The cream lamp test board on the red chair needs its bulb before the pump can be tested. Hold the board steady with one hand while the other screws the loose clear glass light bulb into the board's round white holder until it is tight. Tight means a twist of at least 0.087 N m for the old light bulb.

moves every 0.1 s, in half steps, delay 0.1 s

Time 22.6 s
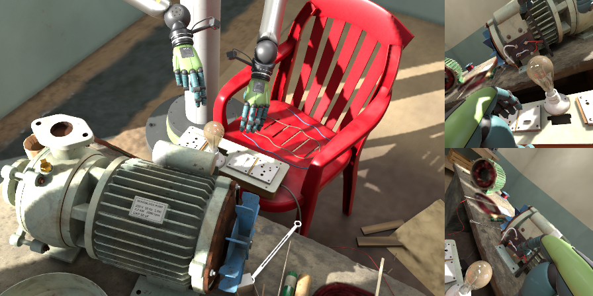C547 R486704495508594467524466409095t515492624i524602626m506602626r490540566l479539560e403640570 L524739505481596477507524597060t515491624i521415625m504416626r488415622l472413609e552664615

hold
hold
hold
hold
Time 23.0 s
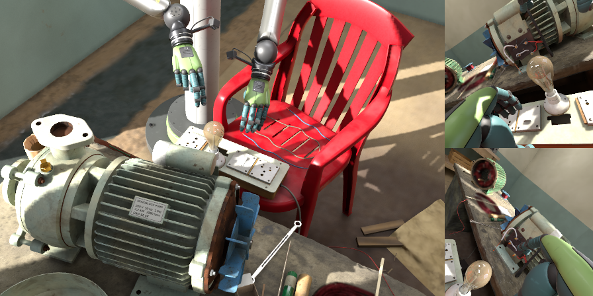C547 R486704495508594467524466409095t515492624i524602626m506602626r490540566l479539560e403640570 L524739505481596477507524597060t515491624i521415625m504416626r488415622l472413609e552664614

hold
hold
hold
hold
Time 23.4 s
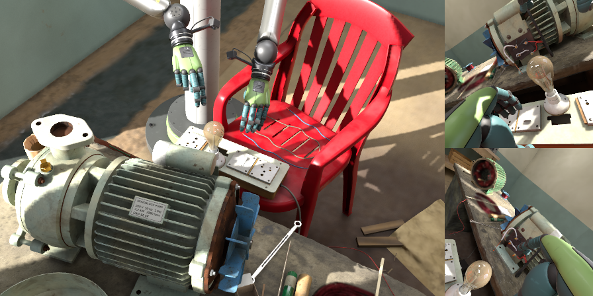C547 R486704495508594467524466409095t515492624i524602626m506602626r490540566l479539560e403640570 L524739505481596477507524597060t515491624i521415625m504416626r488415622l472413609e552664614

done
